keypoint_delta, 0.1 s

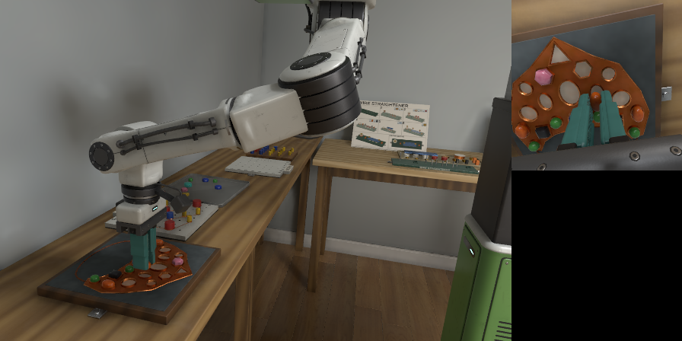R -195 373 672, 0 100 0, -26 0 -96, 14. Base. Camera 431, 1 27 96, 100 -5 0

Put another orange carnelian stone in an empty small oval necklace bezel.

R501510499495501487503501514 B500500500
